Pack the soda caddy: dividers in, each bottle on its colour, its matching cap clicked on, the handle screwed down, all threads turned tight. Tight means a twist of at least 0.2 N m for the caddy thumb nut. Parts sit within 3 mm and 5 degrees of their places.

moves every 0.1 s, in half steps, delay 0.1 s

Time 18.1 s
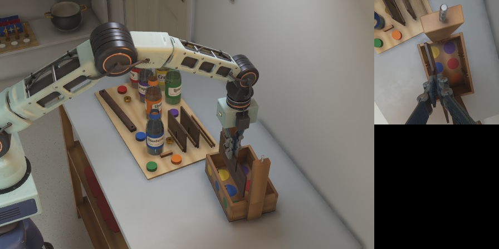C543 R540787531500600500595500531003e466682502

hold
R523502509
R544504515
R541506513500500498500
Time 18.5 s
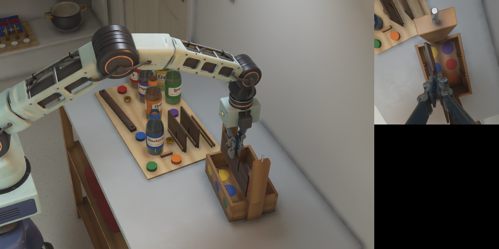C543 R544787532499600500595501531003e467684502

R521506507
R508502503
hold
R502502500
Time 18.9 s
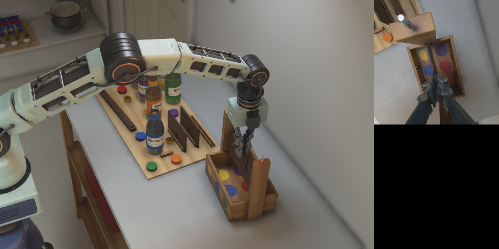C543 R548789534500600500595500531003e470690504

hold
R500500500
hold
hold
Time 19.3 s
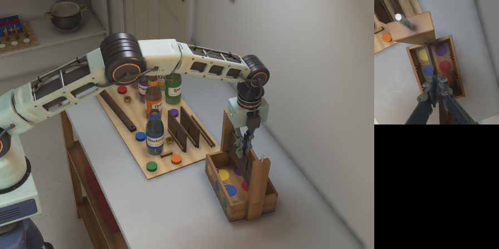C543 R548789534500600500595500531003e470690504

hold
R498500500
R498502500
R500504500
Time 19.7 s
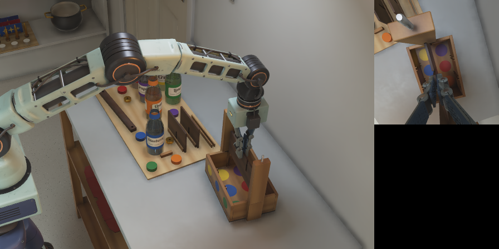C543 R548789534500600500595499531003e470690504

R500510500
R500514500
R500510500
hold
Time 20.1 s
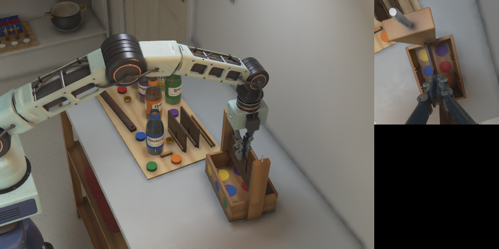C543 R548791534500600500595500531003e470691504

hold
R498512500
R498524500
R500536500
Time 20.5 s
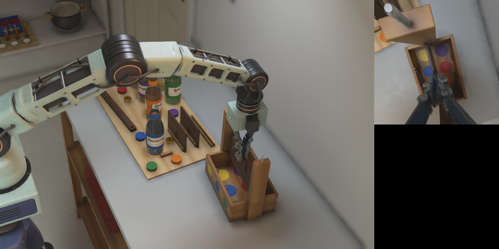C543 R548793534501600500595499531003e471691504

R500538500
R500542500
R500540500
R500534500
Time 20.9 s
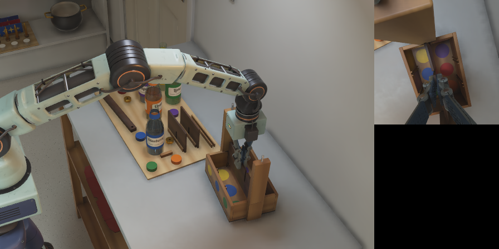C543 R548801534500600500595500531003e472695504

R500524500
R498516500
R498510500
hold
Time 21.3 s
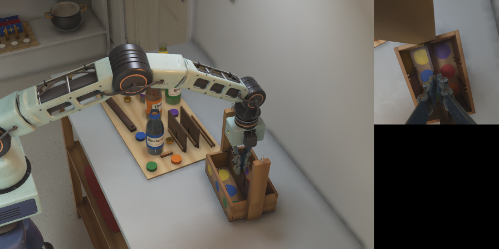C543 R548806534501600500595499531004e473698505

R500504500500500500500
hold
hold
R500500500
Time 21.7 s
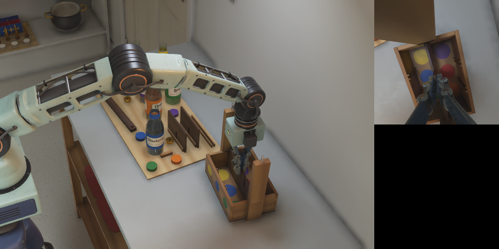C543 R548806534501600500595499531003e473698505

hold
hold
hold
R500500500500500500516
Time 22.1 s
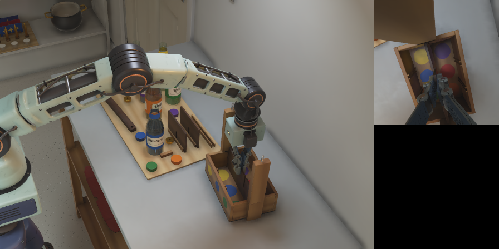C543 R548806534501600500595499531003e473698505

hold
hold
hold
R500490500
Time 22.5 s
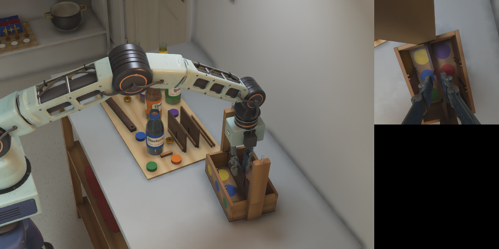C543 R548806534501600500595499531022e473698505

R500468500
R494452503
R479458508500498500500
R460470515500496500500
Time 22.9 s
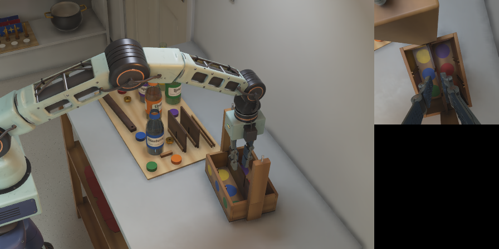C543 R547799534501600500595499531022e472694504

R433480524500494500500
R415486534500494500500
R414492544500492500500
R423498557500492502500
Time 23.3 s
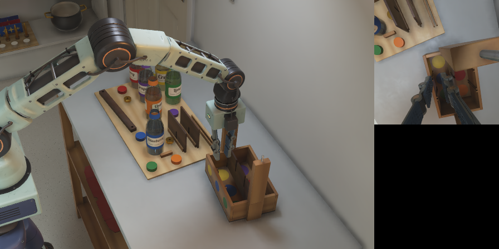C543 R532795540502600501594498535022e465682505

R429500572500492504500
R438498581500492502500
R441498586500492502500
R443500586500492502500
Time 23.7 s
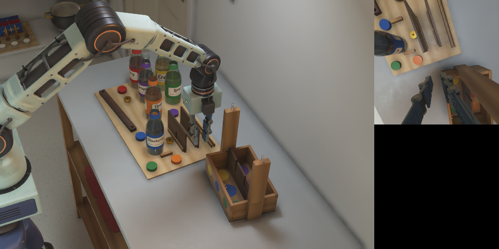C543 R517795556501600501591499541022e458675512

R446502584500492500500
R451502575500494500500
R463500558500496500500
R475500537
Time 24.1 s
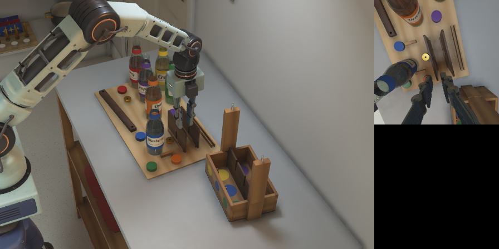C543 R506795573501600500589499546022e454675521

R490504517
R498506504
hold
R500502500
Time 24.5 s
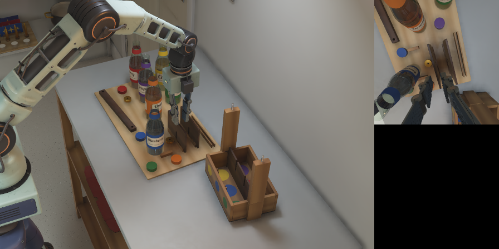C543 R503796577501600500589499546022e453676524

hold
hold
hold
R500512500
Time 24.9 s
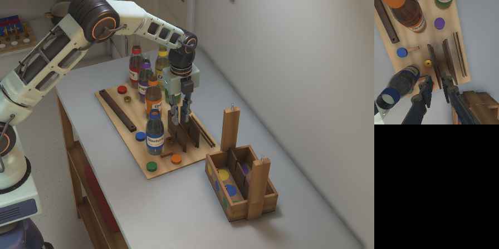C543 R503796577501600500589499546022e453676524

R500526502500498500500
R500540502
R500544500
R500534498
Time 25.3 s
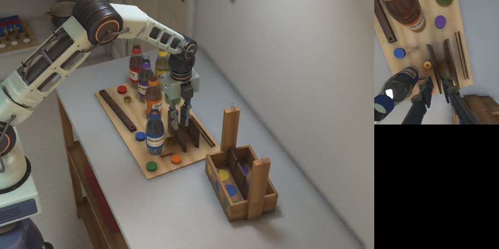C543 R503802577500600500588500547022e455679525

R500520498
R502510500
hold
R500502500
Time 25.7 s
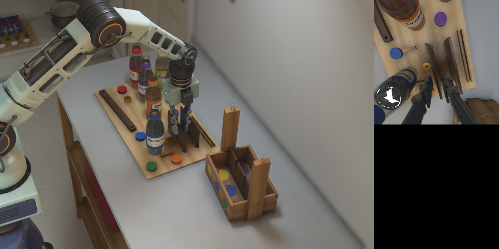C543 R504806577501600500588499547022e456681526

hold
hold
hold
R500500500500500500478
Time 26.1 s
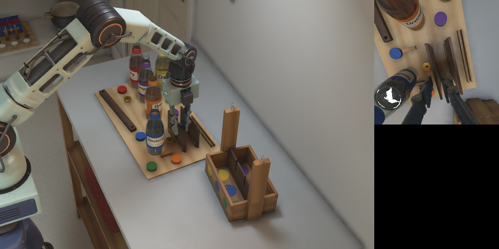C543 R503807577501600500588499547022e456682526

hold
hold
hold
hold
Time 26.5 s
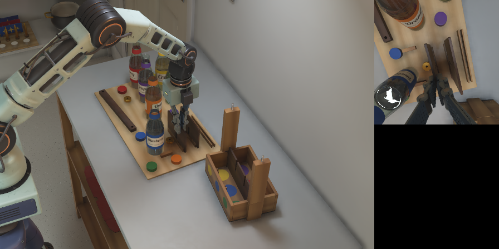C543 R503807577501600500588499547004e456681526

hold
R500486500
R500464500
R501456492500506500500
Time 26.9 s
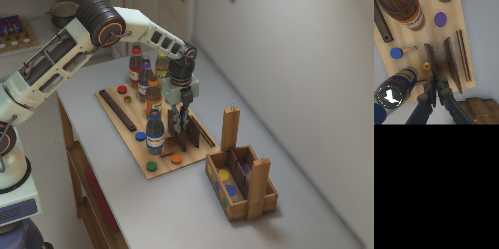C543 R503805577501600500588499547003e456681526

R505466478500516500500
R508478467500526500500
R509482457500534502500
R512480449500538502500
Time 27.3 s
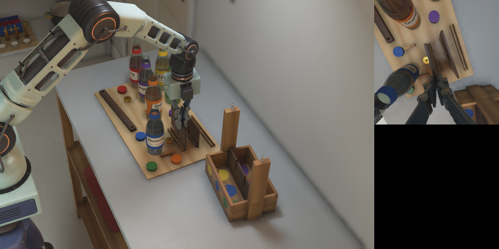C543 R505798572501600500594499534003e453676523

R513480445500538502500
R513480443498538500500
R513480443498538500500
R517478444500538500500
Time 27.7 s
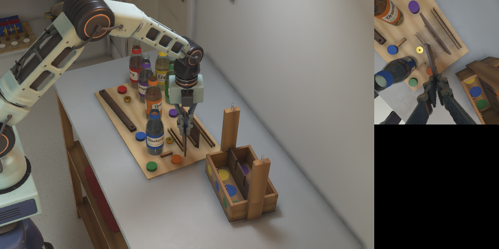C543 R507793559500600500600500505003e451671518

R517480444500538502500
R519480444500538500500
R521480446500538500500
R524480449498538500500
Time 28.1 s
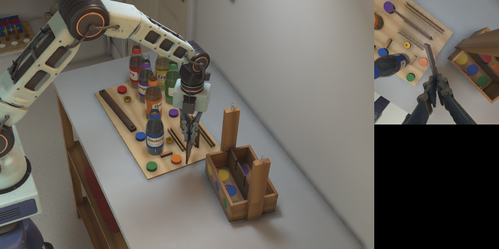C543 R511789547500600501597500476003e450667513

R526480451498538502500
R528480453500538500500
R534480454500538500500
R537482458500538500500
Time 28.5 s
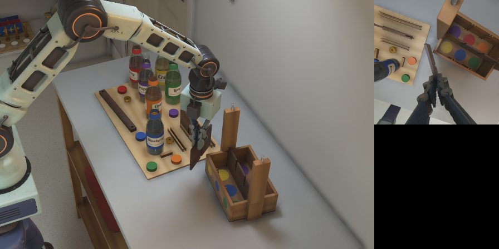C543 R517784536500600500586500449003e449666509

R543484465500538500500
R548486468500538500500
R552490470498538500500
R555494476498538498500
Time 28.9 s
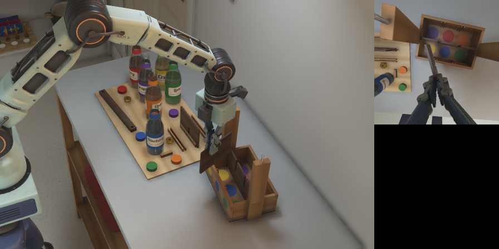C543 R527781529499600500568501427003e453668508

R555498480500538498500
R553500482500536498500
R549502482500536500500
R546504483500532500500
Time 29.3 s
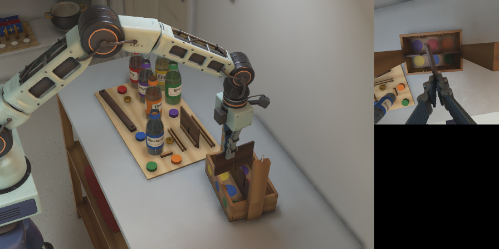C543 R539780524500600500545500411003e459675508

R542506485500522498500
R529508489500512498500
R515508496
R504506500
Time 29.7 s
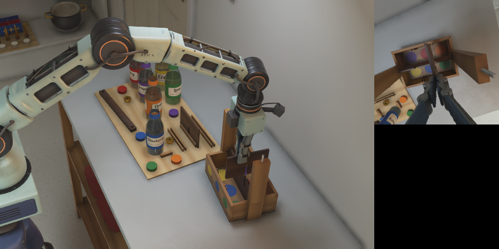C543 R546782522500600500531501405003e464682508

R500502500
hold
R500500500
hold
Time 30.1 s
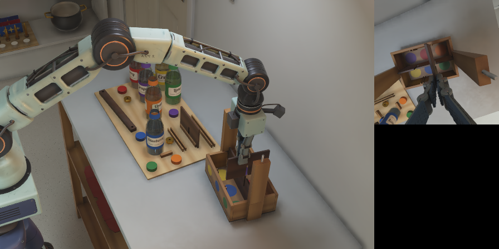C543 R546783522500600500531500405003e465683508

hold
hold
R500506500
R500514500502500500500
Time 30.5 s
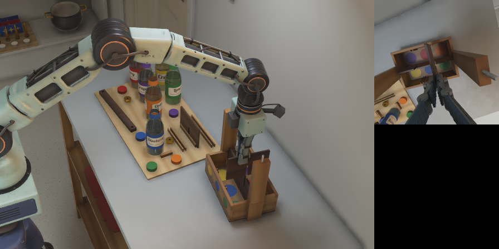C543 R546783522500600500531500405003e465683508

R500522500
R500524500
R500520500
R500514500
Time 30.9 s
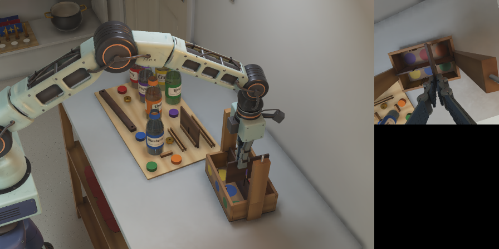C543 R546787522500600501531501405003e466685508

R498508500
hold
hold
hold
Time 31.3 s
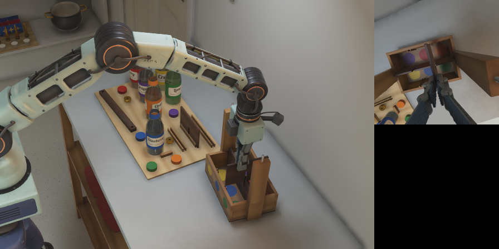C543 R546789522500600501531501405003e466685508

hold
R500500500500502500500
hold
hold
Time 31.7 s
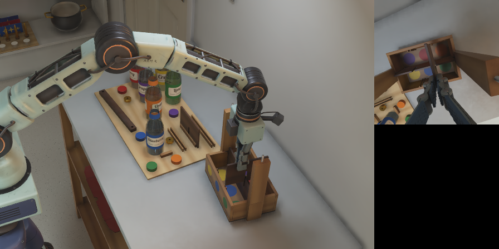C543 R546789522500600501531501405003e466685508

R500502500
R500510500
R500514500
R500510500
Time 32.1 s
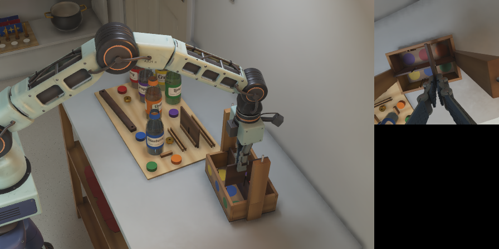C543 R546790522500600501531501405003e466686508

R500504500
hold
hold
R500512500
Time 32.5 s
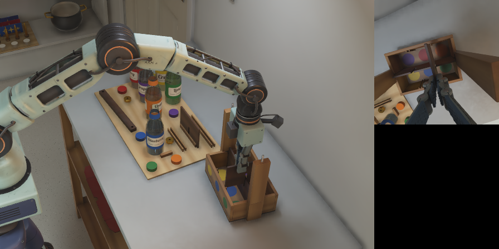C543 R546791522500600501531501405003e467686508

R500526500
R500536500
R500540500
R500540500
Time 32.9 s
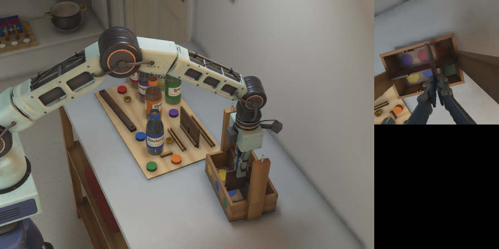C543 R546797522500600501531501405003e468688508

R500540500
R500534500
R500524500
R500516500
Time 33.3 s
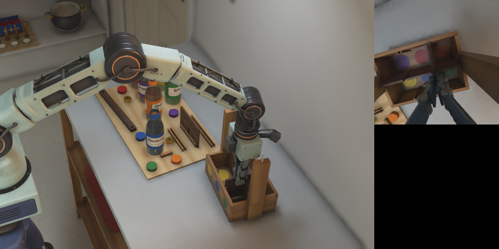C543 R546805522500600501531501405003e470693509

R500508500
R500504500
hold
hold
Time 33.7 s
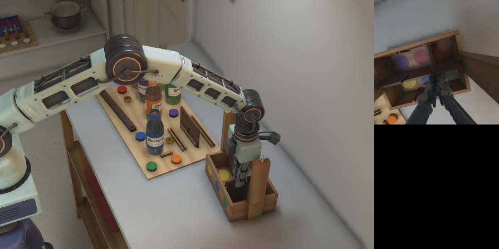C543 R546806522500600501531501405003e471694509

R500500500
hold
hold
hold
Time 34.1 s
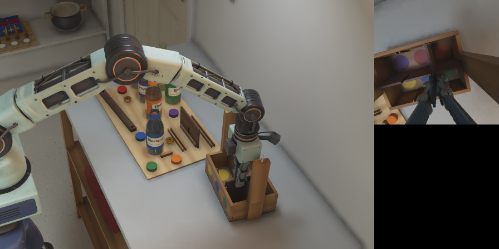C543 R547806522500600501531501405003e471694509

R500500500500500500516
hold
hold
hold
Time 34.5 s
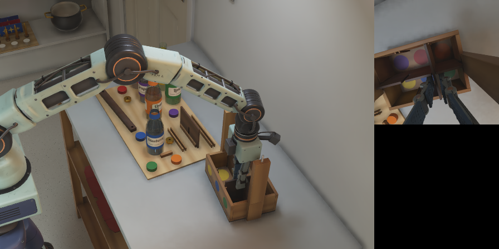C543 R546806522500600501531501405021e471694509

R500490500
R500466500
R498450504500502500500
R488458513500510500500
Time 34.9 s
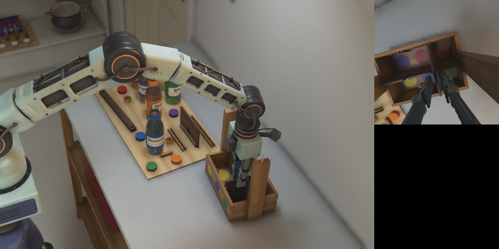C543 R547802522500600501530501405022e470692508

R477474523500518500500
R463482536500528500500
R454484545500534500500
R449488552500536500500
